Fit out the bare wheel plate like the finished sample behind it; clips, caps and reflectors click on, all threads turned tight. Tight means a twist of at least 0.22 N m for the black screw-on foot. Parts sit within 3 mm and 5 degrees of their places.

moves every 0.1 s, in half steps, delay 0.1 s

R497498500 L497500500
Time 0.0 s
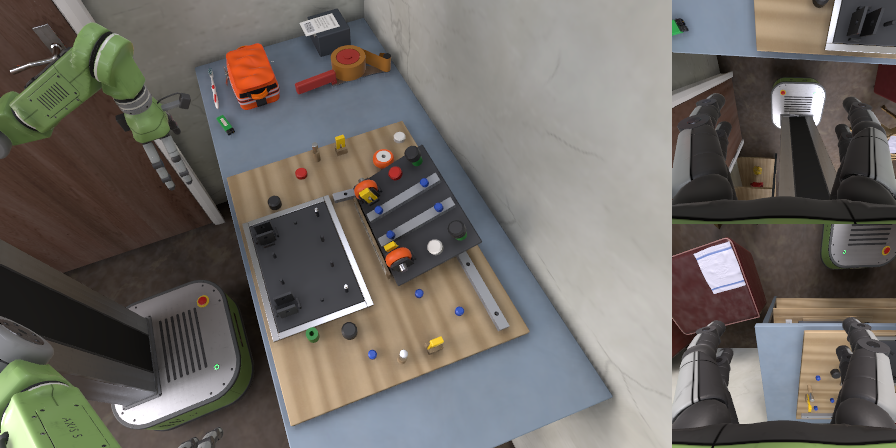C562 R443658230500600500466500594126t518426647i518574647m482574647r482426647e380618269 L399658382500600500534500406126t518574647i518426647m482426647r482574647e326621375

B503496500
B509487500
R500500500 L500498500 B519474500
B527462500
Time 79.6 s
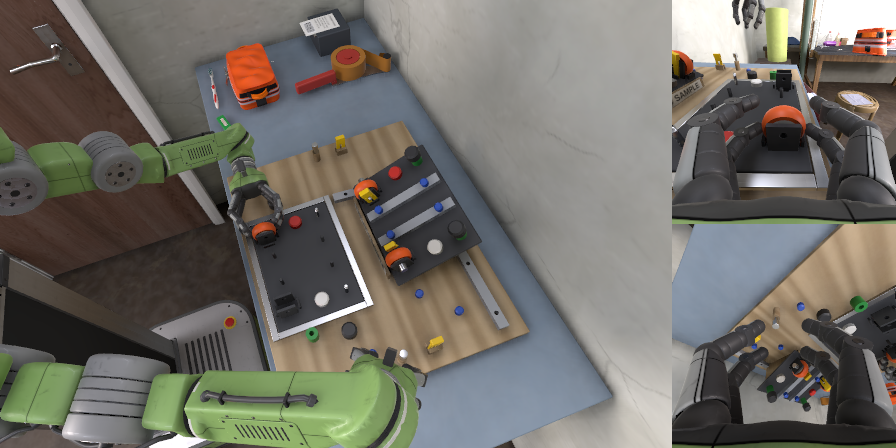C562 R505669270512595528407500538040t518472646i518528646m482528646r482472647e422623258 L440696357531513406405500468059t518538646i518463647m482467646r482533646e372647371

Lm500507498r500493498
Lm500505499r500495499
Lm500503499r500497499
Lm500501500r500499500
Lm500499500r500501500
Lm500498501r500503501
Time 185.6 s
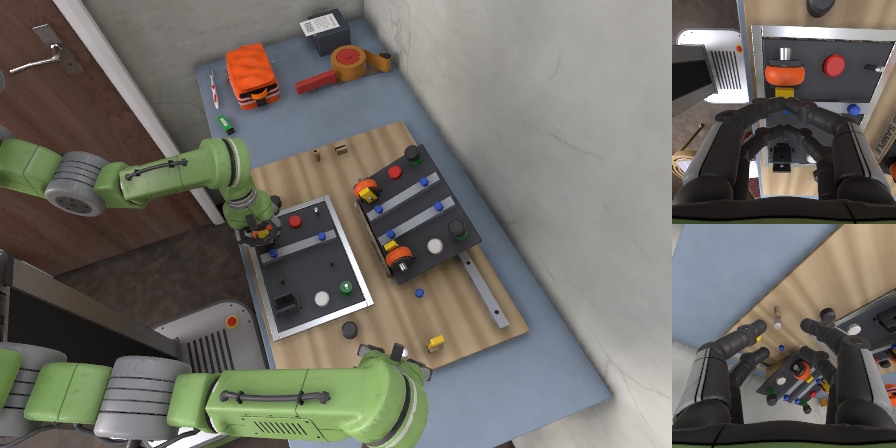C562 R508672272511595529407500536037t518474647i518526647m482526647r482474646e426630259 L444685346500600501595500533000t518506640i518497640m482496641r482505642e369640353

Lt500474480i500535468m500539462r500460460
Lt500480485i500530476m500533472r500466470
Lt500486490i500523483m500527480r500471478
Lt500492495i500515490m500521487r500478486
Lt500498498i500507496m500513493r500485492
Lt500503502i500498502m500505499r500494498
Lt500509504i500489506m500496503r500503503
Lt500509504i500488506m500496503r500504503
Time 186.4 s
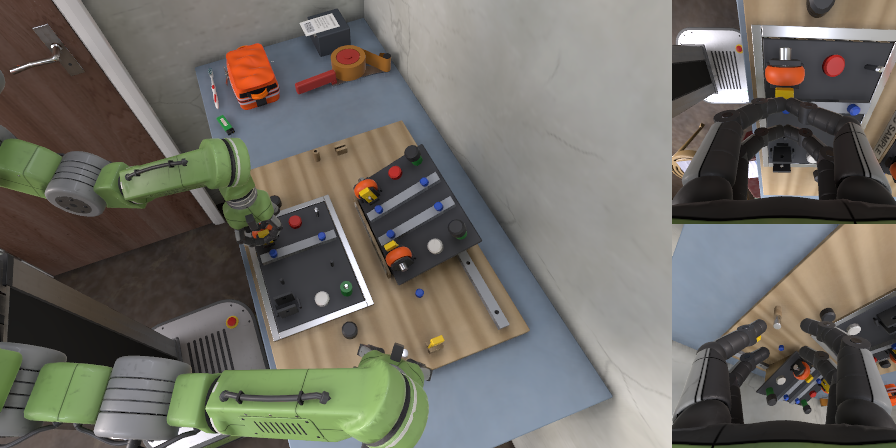C562 R508672272511595529407500536037t518474647i518526647m482526647r482474646e426630259 L444685346500600501595500533000t518509641i518494641m482494642r482506642e369640353

Lt500501501i500498501m500502500r500498499
Lt501479489i500528482m500528482r500472481
Lt501464476i500546460m500544460r500456459
Lt500468474i500541458m500545452r500455452
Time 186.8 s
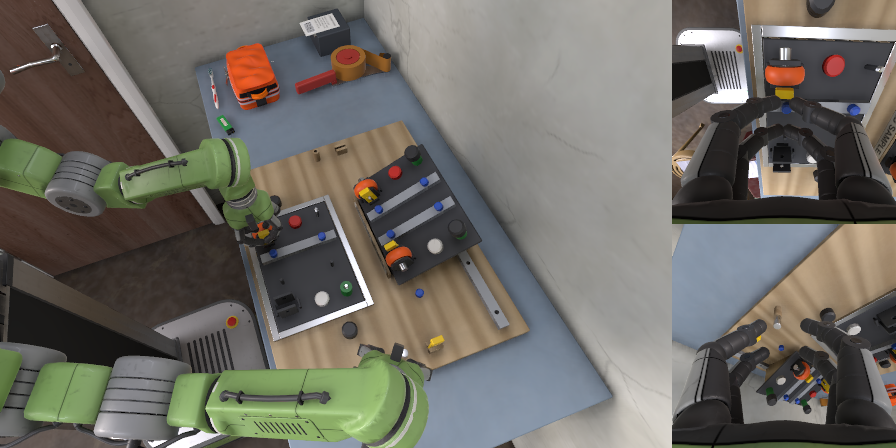C562 R508672272511595529407500536037t518474647i518526647m482526647r482474646e426630259 L444685346500600501595500533000t518508641i518495641m482494642r482505642e369640353

Lt500475482i500534471m500539463r500460463
Lt500481487i500528479m500533473r500467473
Lt500487492i500521486m500527481r500473481
Lt500493496i500513493m500519488r500480488
Lt500499499i500505498m500512494r500488494
Lt500505502i500496503m500503499r500497499
Lt500510504i500488506m500496503r500505503
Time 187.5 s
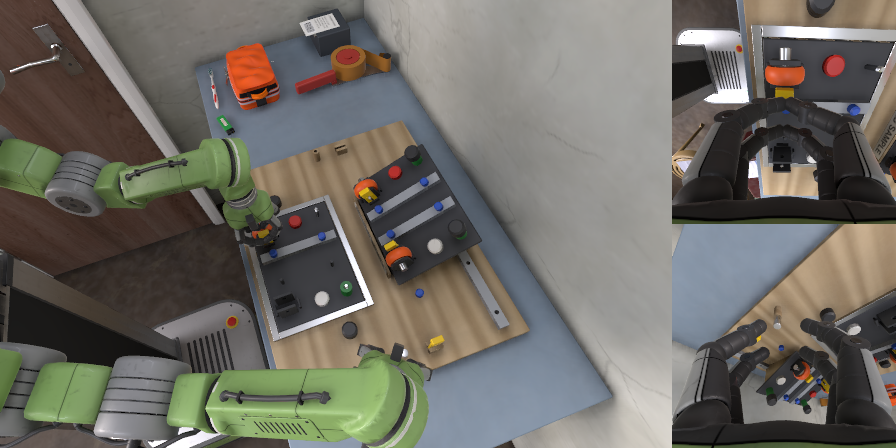C562 R508672272511595529407500536037t518474647i518526647m482526647r482474646e426630259 L444685346500600501595500533000t519508640i518496640m482494642r482505642e369640353

hold
Lt500493497i500509495m500512493r500488493
Lt500472484i500536474m500535473r500464473
Lt500461471i500548452m500545451r500454451
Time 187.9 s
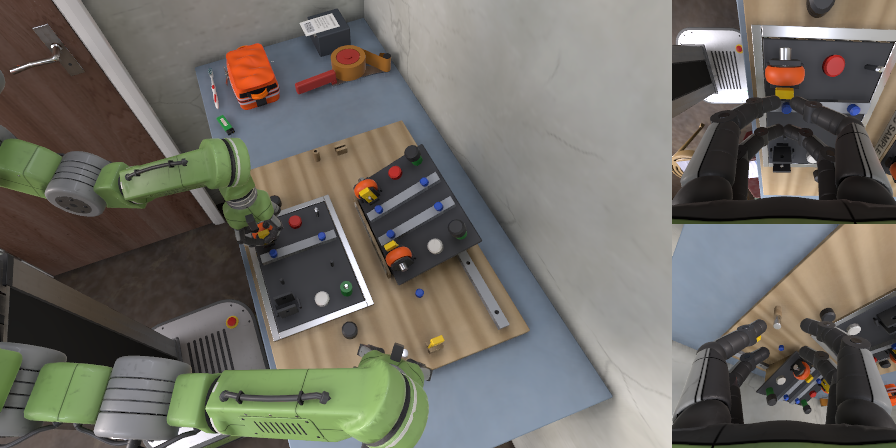C562 R508672272511595529407500536037t518474647i518526647m482526647r482474646e426630259 L444685346500600501595500533000t519509641i518494642m482494642r482505642e369640353

Lt500470477i500539463m500543456r500457455
Lt500476482i500533472m500537466r500463465
Lt499482487i500527480m500531475r500469474
Lt499488492i500520487m500525482r500475482
Lt500494496i500512493m500519489r500482489
Lt500500499i500503499m500511495r500489495
Lt500505503i500495504m500502501r500498501
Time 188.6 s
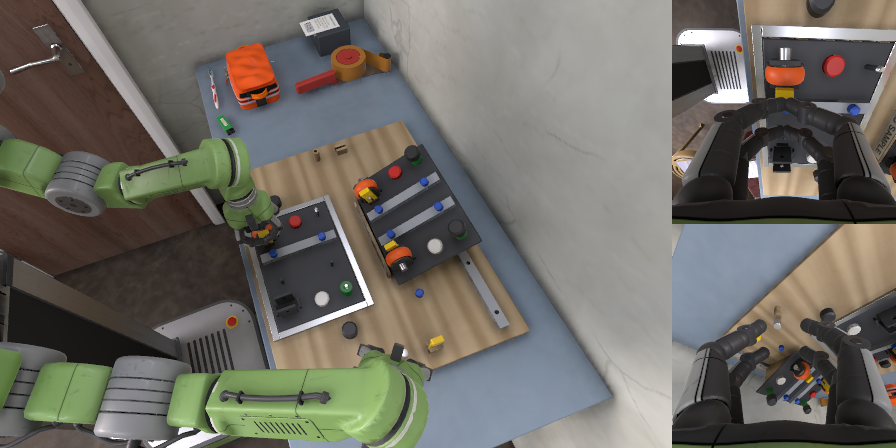C562 R508672272511595529407500536037t518474647i518526647m482526647r482474646e426630259 L444685346500600501595500533000t518507640i518496640m482495641r482505641e369640353

Lt500509504i500488506m500495503r500504503
Lt500506503i500492504m500499502r500501501
Lt500484492i500521487m500523485r500476484
Lt500466478i500543463m500542462r500458462
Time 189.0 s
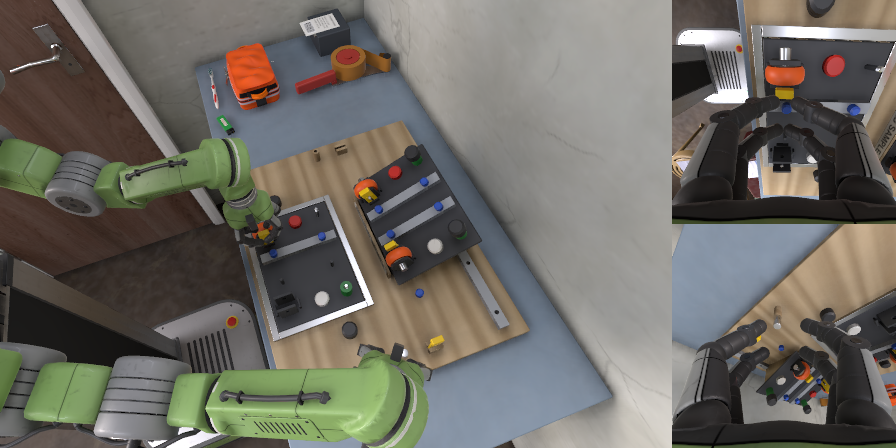C562 R508672272511595529407500536037t518474647i518526647m482526647r482474646e426630259 L444685346500600501595500533001t518510642i518493642m482494642r482505642e369640353

Lt500465473i500544456m500544452r500456452
Lt500474480i500535469m500539462r500461462
Lt500480486i500529478m500533472r500467472
Lt500486491i500522485m500527480r500473481
Lt500491494i500515491m500521487r500479487
Lt500498498i500506497m500513493r500487494
Lt500504501i500497502m500505499r500496499
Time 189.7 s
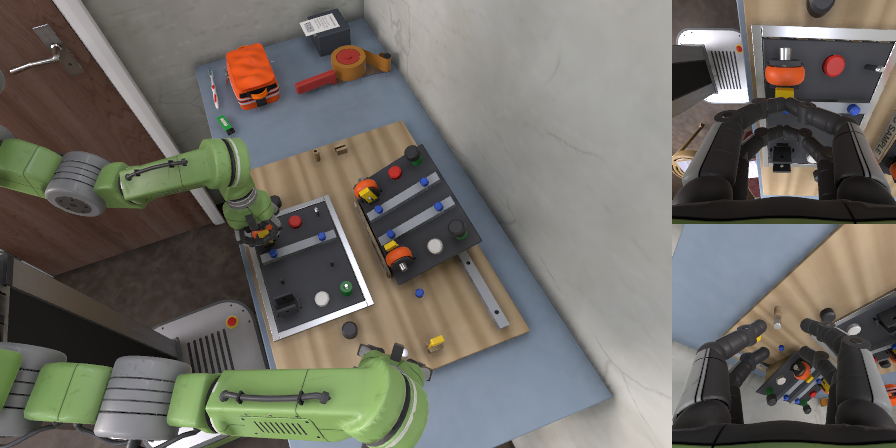C562 R508672272511595529407500536037t518474647i518526647m482526647r482474646e426630259 L444685346500600501595500533000t518507640i518496640m482495641r482504641e369640353

Lt500509504i500488506m500496503r500504503
Lt500508504r500504503
Lt500490496i500513493m500517490r500484491
Lt500470482i500539470m500538469r500462469
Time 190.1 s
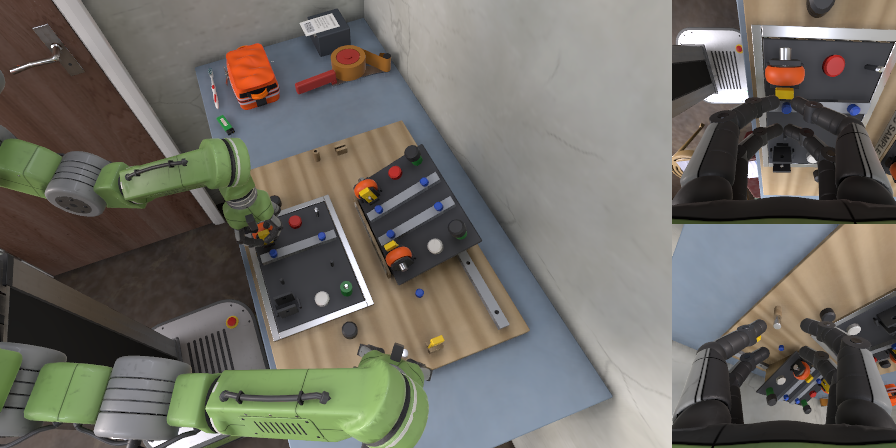C562 R508672272511595529407500536037t518474647i518526647m482526647r482474646e426630259 L444685346500600501595500533012t518515644i518487645m482492643r482507644e369640353

Lt500463471i500547453m500545452r500455451
Lt500471478i500538464m500541458r500458457
Lt500477483i500532474m500536468r500464467
Lt500483489i500526482m500530477r500470476
Lt500489492i500518488m500524484r500476483
Lt501495496i500510494m500517491r500483490
Lt501501500i500502500m500509497r500490496
Lt500506503i500493504m500500502r500499501
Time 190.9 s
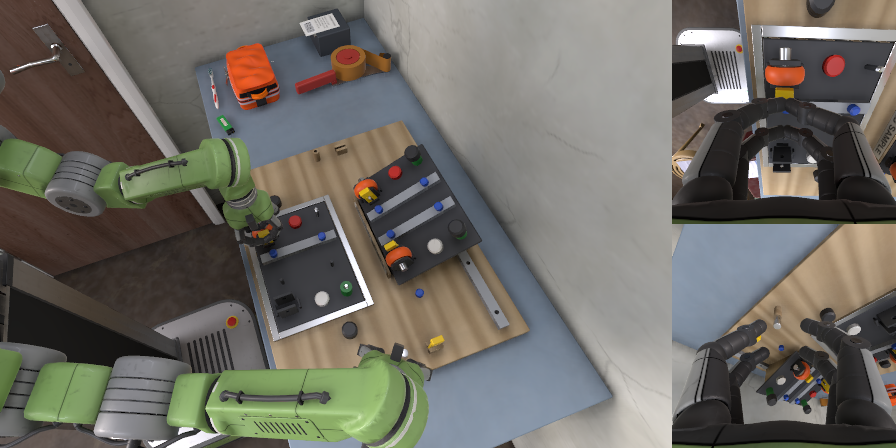C562 R508672272511595529407500536037t518474647i518526647m482526647r482474646e426630259 L444685346500600501595500533000t518507640i518496640m482495640r482505641e369640353

Lt500509504i500488506m500495503r500504503
Lt500502501i500497501m500504498r500495498
Lt500481489i500525483m500527480r500472480
Lt500465475i500545459m500542458r500458457
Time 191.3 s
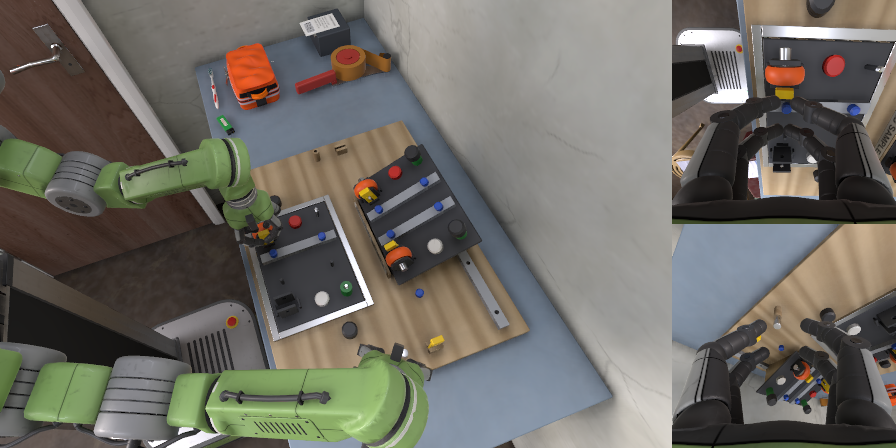C562 R508672272511595529407500536037t518474647i518526647m482526647r482474646e426630259 L444685346500600501595500533010t518514643i518488644m482493643r482507643e369640353

Lt500469476i500539461m500542454r500458453
L502494509499498498500t500474480i500535468m500539461r500461460
L518476531496492498500t500487491i500522484m500526480r500474479
L536456559493484495500t500511503i500493503m500495501r500505501
